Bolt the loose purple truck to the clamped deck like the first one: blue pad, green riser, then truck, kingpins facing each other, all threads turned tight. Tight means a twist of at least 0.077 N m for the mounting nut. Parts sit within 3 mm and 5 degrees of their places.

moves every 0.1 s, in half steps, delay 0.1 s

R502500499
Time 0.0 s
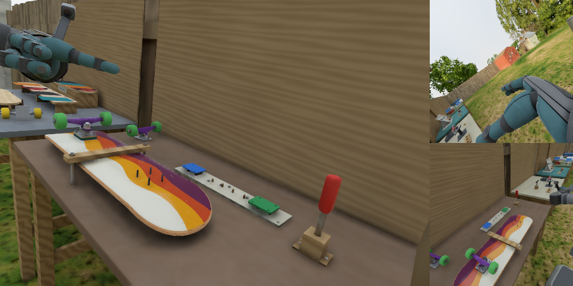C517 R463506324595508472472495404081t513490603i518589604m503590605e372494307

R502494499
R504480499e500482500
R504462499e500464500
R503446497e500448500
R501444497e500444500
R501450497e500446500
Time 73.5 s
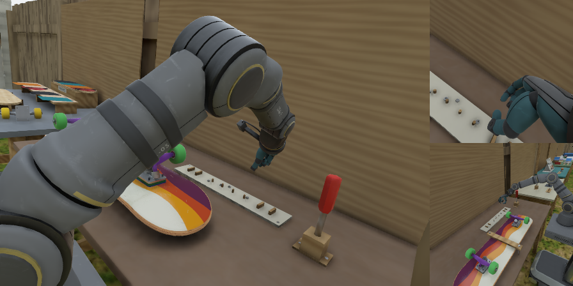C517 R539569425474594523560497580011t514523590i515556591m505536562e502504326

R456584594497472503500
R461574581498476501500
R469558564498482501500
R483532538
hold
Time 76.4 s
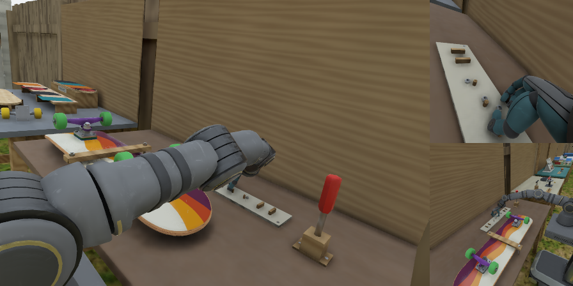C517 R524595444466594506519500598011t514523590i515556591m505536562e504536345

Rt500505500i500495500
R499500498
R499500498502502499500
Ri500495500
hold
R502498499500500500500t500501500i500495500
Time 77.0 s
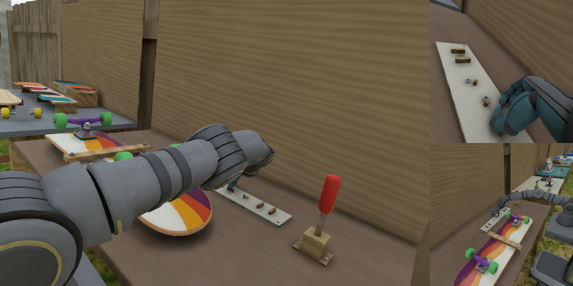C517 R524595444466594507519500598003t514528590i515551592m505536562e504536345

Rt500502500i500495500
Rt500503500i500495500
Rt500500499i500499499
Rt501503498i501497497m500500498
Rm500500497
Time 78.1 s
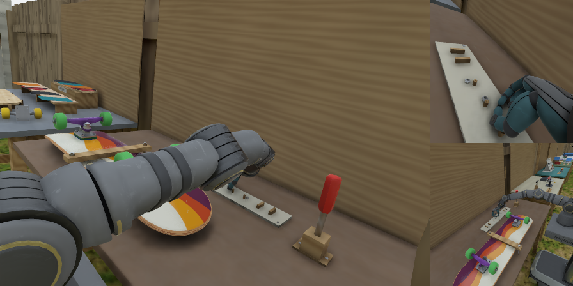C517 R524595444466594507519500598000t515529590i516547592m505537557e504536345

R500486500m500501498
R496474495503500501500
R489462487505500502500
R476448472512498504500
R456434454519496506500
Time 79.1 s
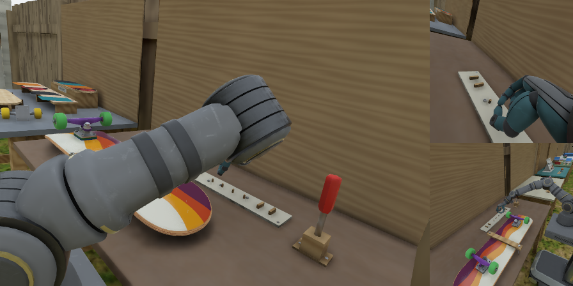C517 R511576432461589523517482597001t515529590i516547592m505538554e511515323

R424414423530490513500
R419426420526488514500
R415442415520488516500
R410462411515486518500
R406482408507486521500
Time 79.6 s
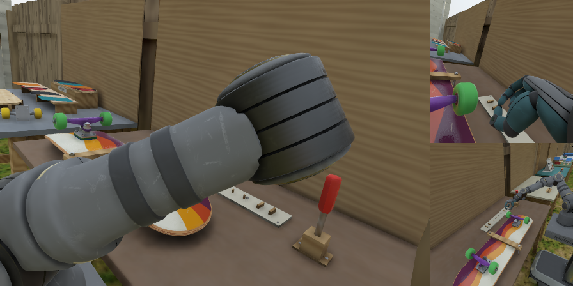C517 R494559416452579537513465593001t515529590i516547592m505538554e515511299

R417512419495488521500
R436548438475490519500
R460574463463494515500
R480578486460496512500
R495560498470498506500
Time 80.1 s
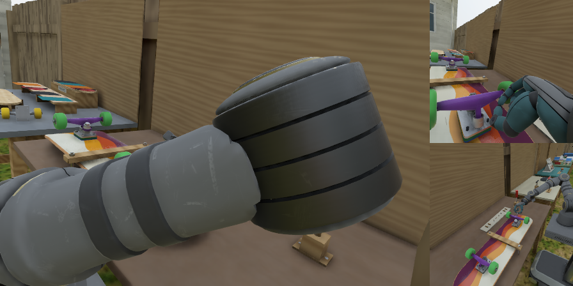C517 R478563400439574527511474596001t515529590i516547592m505538554e514511289

R501532502482500502500
hold
R502502499
R500500500500500500500
hold
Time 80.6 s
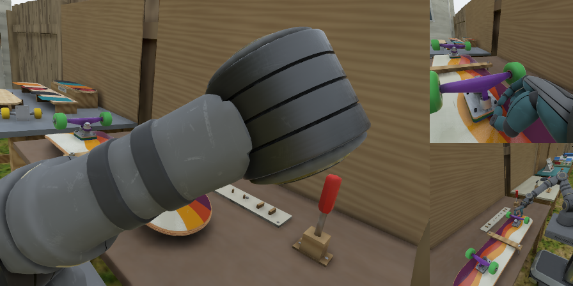C517 R477571399437576517511488599001t515529590i516547592m505538554e513508295

R499500503
R494502515
R488504527500498500500
R484504533
R485502529
R491502516
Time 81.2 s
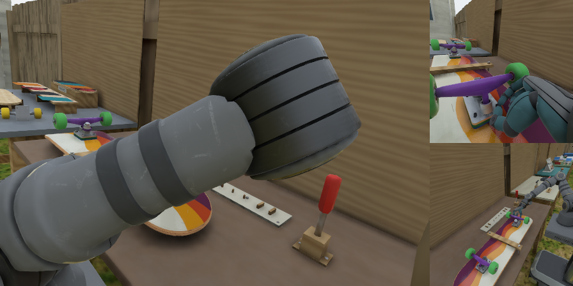C517 R475572403437576516510488599001t515529590i516547592m505538554e513508299

hold
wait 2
R501500502
hold
R501502504
R503502501
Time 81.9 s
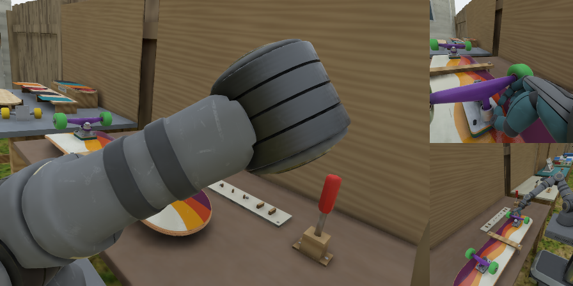C517 R474572405437576516510488599001t515529590i516547592m505538554e513509301

R502502499
R499502498
hold
R498500501
R501500502
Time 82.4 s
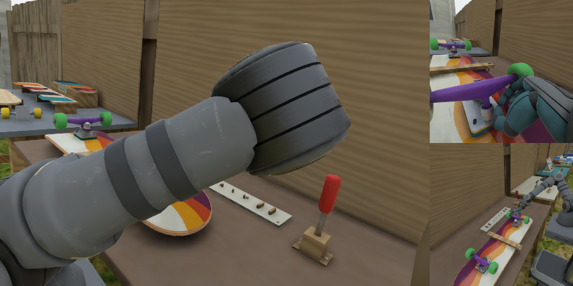C517 R474573405437576516510487599001t515529590i516547592m505538554e514509301

Rt500503499
R503502501t500502499i500497498m500500501
R502504499m500499502
Ri500497499
hold
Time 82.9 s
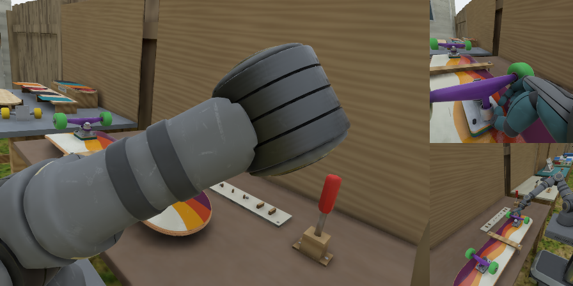C517 R474573405437576516510487599000t515529590i516544590m505537556e514509302

Rt500502499m500500501
Rt500503499i500499500
R500498500i500498500
R500494500t500504499m500501499
R501492502i500498499
R501490502t501504499
R503492501t501505498i501498499m500500499
R502494499m500500499
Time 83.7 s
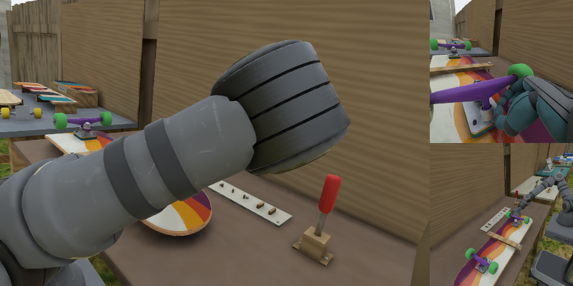C517 R474572405437576516510487599000t515532590i516542590m506537555e513509301

Ri500498500
R501498497m500500499
hold
Rt500501500i500499500m500500501
hold
Rm500500502
Rt500502499i500498499
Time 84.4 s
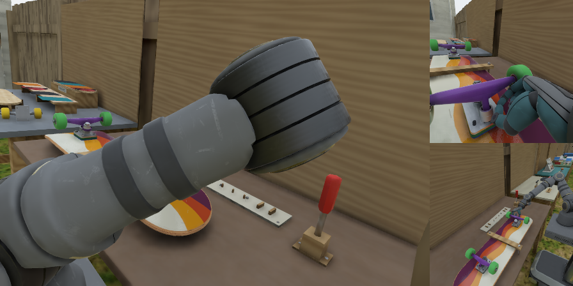C517 R474572405437576516510487599000t515532590i516542591m506537555e513508301

R506498492
R513498476m500500501
R518482466497512497500
R515456465494530489500
R514432478487548481500
R513416495483562476500
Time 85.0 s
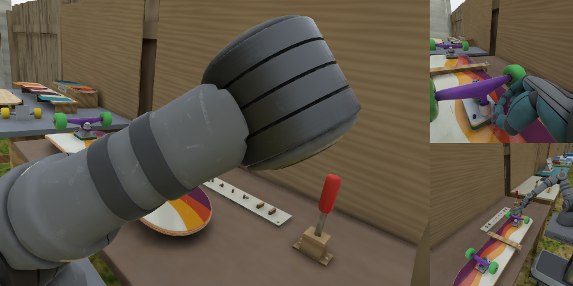C517 R477569400439577519516488598000t514532590i516542591m506537557e510504295

R522434520480560479500
R536462543484548484500
R553482562488534489500
R564488569491524493500
R569490569494520494500e493504570
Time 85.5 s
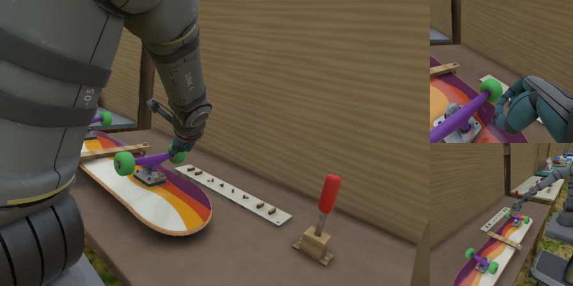C517 R483558405460587528551495586000t514532590i516542591m506537557e478483300

R569492569494518494500e515514567
R578498577494520494500e524522574
R586502584491522493500
R594504592491524493500
R597506596489524491500
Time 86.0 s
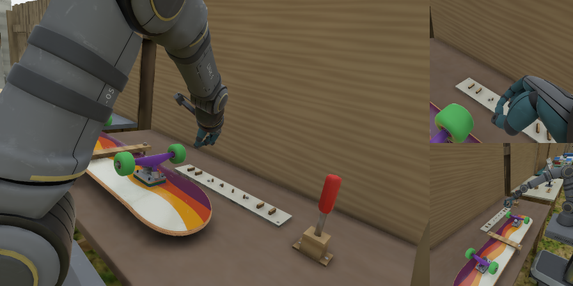C517 R498556421467590529562497578000t514532590i516542591m506537557e479485316

R594518594489524493500
R590536589489524493500
R574570572492520494500
R554600551494514496500
R531622527
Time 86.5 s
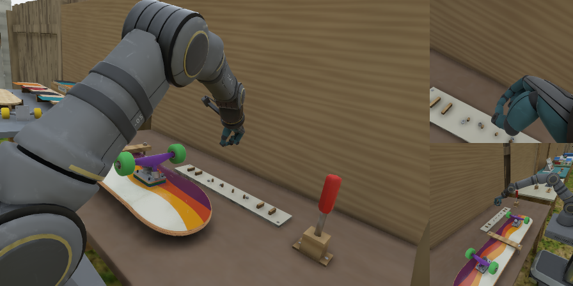C517 R517560440476593527574500567000t514532590i516542591m506537557e485499337

R515630512
R505614502
R502592499
R501558497
hold
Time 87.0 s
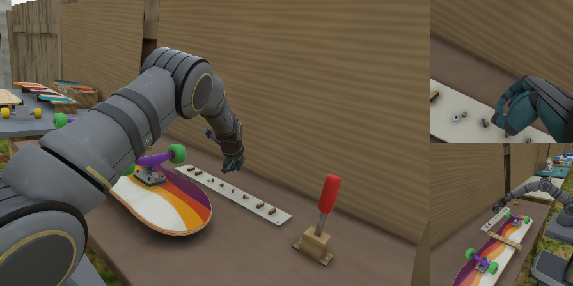C517 R521584444477594527576500564000t514532590i516542591m506537557e487510346

hold
hold
hold
hold
R490512501499508498500
R479524505499514498500t501500500i500502500m500500501
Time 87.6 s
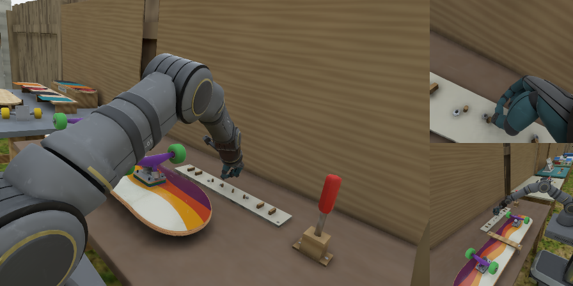C517 R521588444478594527577500564000t514532590i516542591m506537557e487511347

R475532507499514498500t500495500i499508500m500500502
R483530506500512500500t500491501i498513501
R492526503m500500502
R498520501i499507500
Rt500498500m500499504
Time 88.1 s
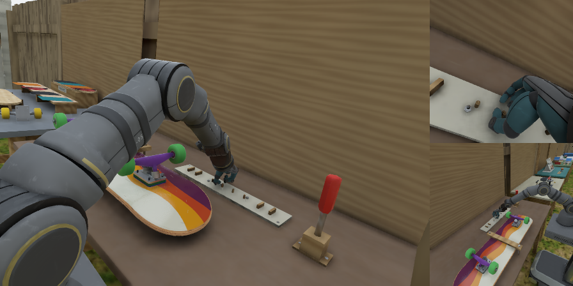C517 R518594445480594528582500558009t514525591i515554592m506537559e481513351

R501506497
hold
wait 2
Rt500503500i500497500
Rt500505499i500495500
hold
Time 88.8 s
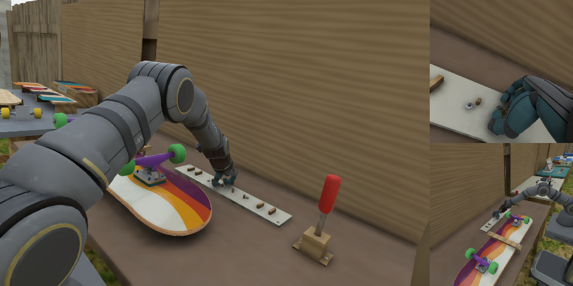C517 R517595445480594528582500557009t514524591i514555591m506536563e480514352

Rt500503500i500495500
Ri500495500
Ri500495500
Rt500502500i501495500
Rt500499499i500499499
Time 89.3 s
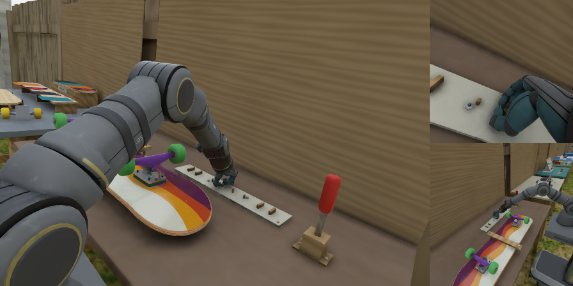C517 R518595445480594528582500557001t515529591i515548592m506536563e480514352

Rt500502498i500498498m500500498
Rm500500497
Rt501504499i501497499
Rm500500497
hold
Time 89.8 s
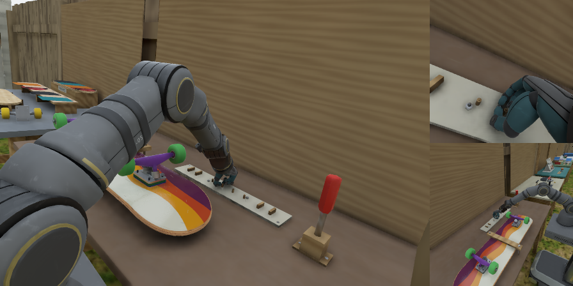C517 R518595445480594528582500557000t515529590i516547591m506536560e480514352

Ri500496499m500500497
Ri500496498
Rm500500497
hold
R500496500
R500488500m500501499
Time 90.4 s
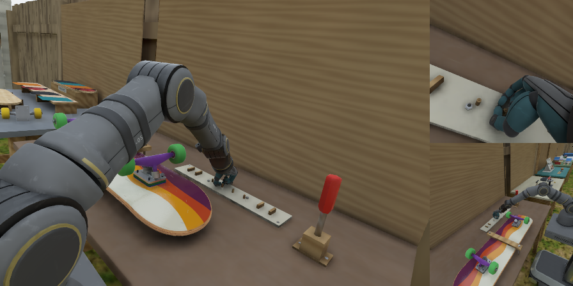C517 R518595445480594528582500557000t515529590i515547592m506536555e480514352

R499476498
R497464492499502504500
R490448484495504510500t500503499i501498499
R480428473491508518500t500502499m500500501
R472410463490512525500i500498499m500500502
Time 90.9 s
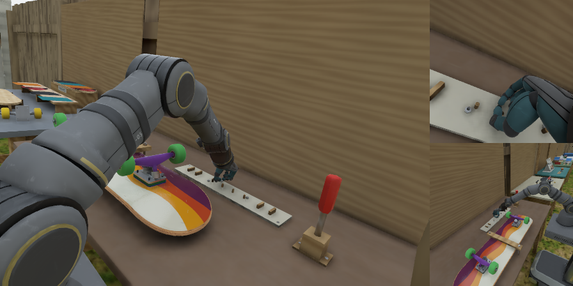C517 R517590444479594527582502557001t515529591i516547592m506537554e480511350

R467398454487514530500
R462392452488516534500t500503499i500497499
R458392447488518534500
R450402437492520532500t500504498
R442418425497524528500i501496498
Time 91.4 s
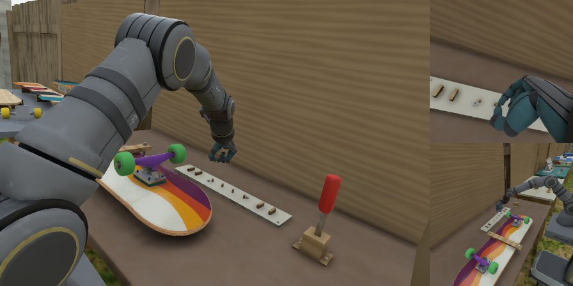C517 R509569435462590523585523547001t515529591i515547592m506537556e480499339

R432440414502528523500t500505498i501495498m500500499
R425462405506532517500
R419480401508534512500
R418492397509534507500m500500499
R416502398510534505500
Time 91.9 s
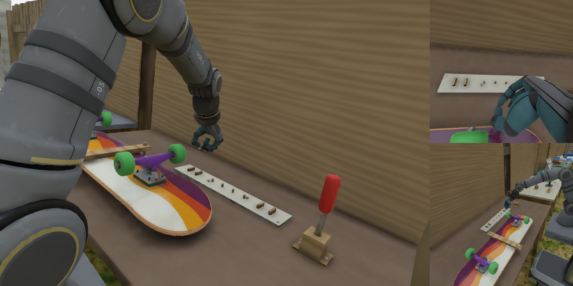C517 R494557418455582534588536530000t514529591i516546593m506537555e469485321

R416512398511534502500
R424532410511532496500
R440560425511526488500
R456574447507518485500
R471574466506510485500t501503499i501497498
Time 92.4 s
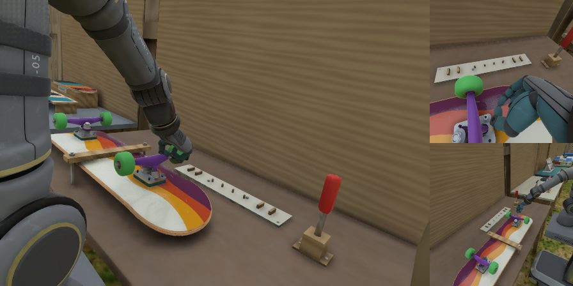C517 R478561399466579550594534511000t514529591i516546593m506537555e458480301

R481554481504506488500m500500501
Ri500497498m500500502
hold
R502502499
hold
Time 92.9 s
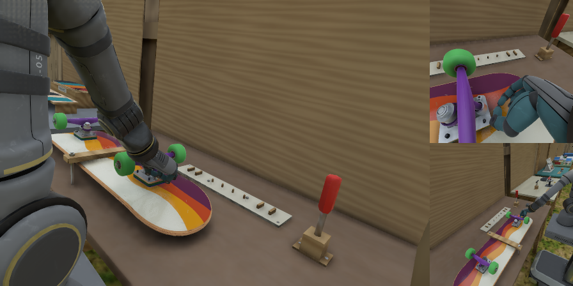C517 R474571394475580554596525507001t515528591i515546592m506537556e458480303

hold
R489502510
R474502517501500502500
R467504522
R472502516
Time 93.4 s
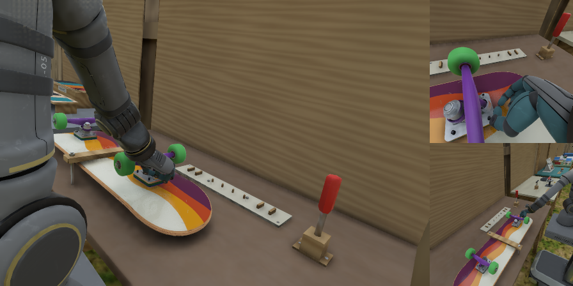C517 R471572396475580554596526507001t515528591i515546592m506537556e458480305

R484502510
hold
hold
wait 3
R503500501
hold
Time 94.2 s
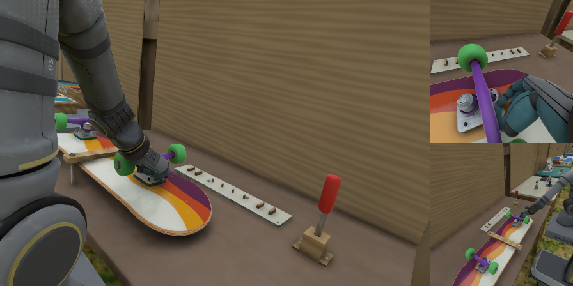C517 R468572398474580554596526507001t515528591i515546592m506537556e459480307

hold
R501502502
R498504501
hold
R499504498
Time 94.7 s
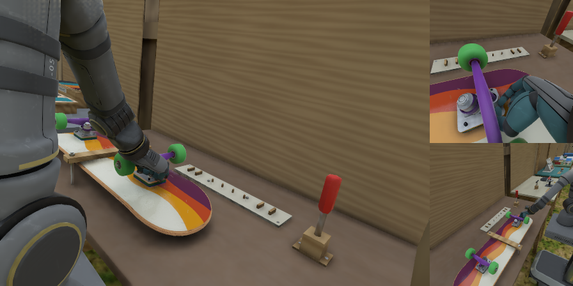C517 R468573398474580555596526507001t515528591i516546592m506537556e459480307

R500504500
Rt500505498
R501502504t500504498
hold
hold
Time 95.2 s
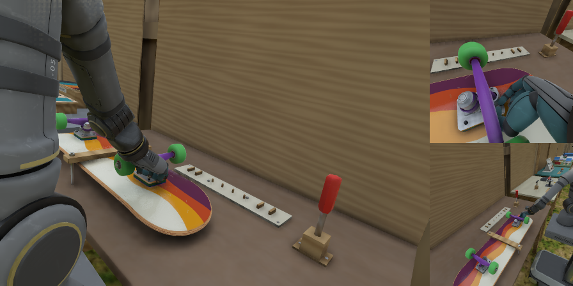C517 R468573398474580554596526507001t515528591i516546592m506537556e459480308

R503502501
hold
R503504501t500505497i501497498m500500499
R501504502i501497499
R501504502
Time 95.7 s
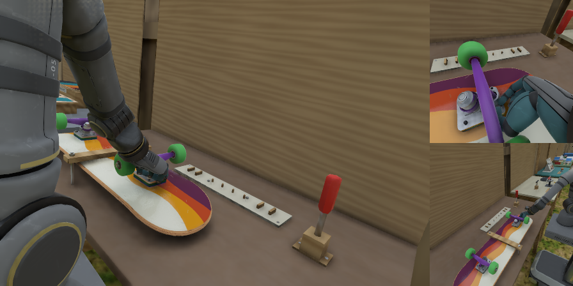C517 R468574398474580554596526507001t515528591i516546591m506537556e459480308

R501502502m500500499
hold
R501498502
R501494502
R501492502
R501490502500500500500
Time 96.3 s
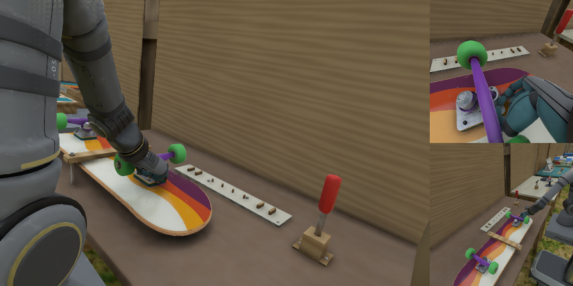C517 R468574398475580554596526507001t515528591i516546591m506537555e459481308

R503490501
hold
R504496501i500496498m500500499
Rt500502500
Ri500498499
